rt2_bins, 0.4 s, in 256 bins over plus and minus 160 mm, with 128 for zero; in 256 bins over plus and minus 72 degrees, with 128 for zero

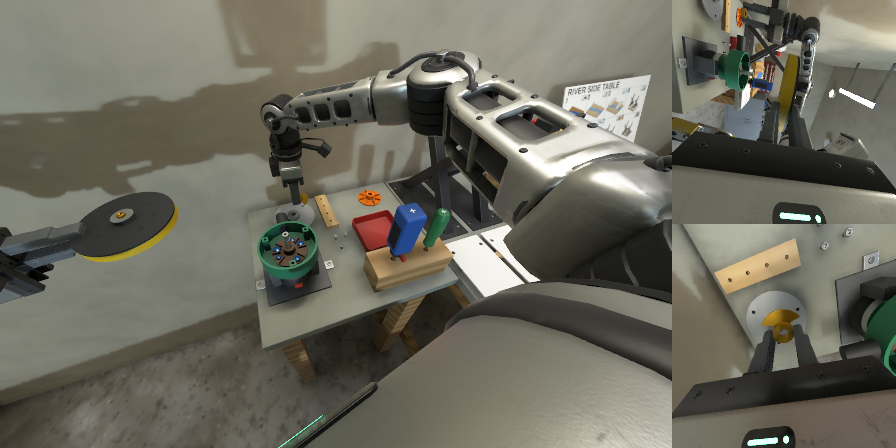R 556 -173 109, -1 0 -100, -96 28 1, 27. L 452 170 260, -8 -100 0, 0 0 100, 13. Base. Head -30 48. Camera 109 -39 501, 58 -33 -74, -50 -87 0

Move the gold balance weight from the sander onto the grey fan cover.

0 143 135 88 128 128 127 254 128 128 128 128 128 128 255 128 128 128 128 128
